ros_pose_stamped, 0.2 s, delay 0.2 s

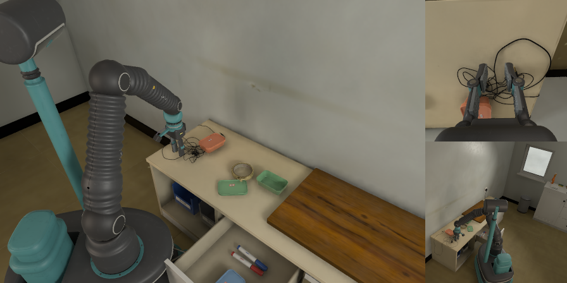R 251 442 444, 0 0 -100, -71 70 0, 30. Camera 399 -596 1282, 0 79 -61, 100 -4 -4
pose: {position: {x: 0.2507, y: 0.4416, z: 0.4438}, orientation: {x: 0.385, y: -0.923, z: -0.001, w: 0.000}}
gripper: {position: 0.0300}

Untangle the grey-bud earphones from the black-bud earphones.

pose: {position: {x: 0.2480, y: 0.4398, z: 0.4370}, orientation: {x: 0.319, y: -0.948, z: -0.001, w: 0.001}}
gripper: {position: 0.0100}
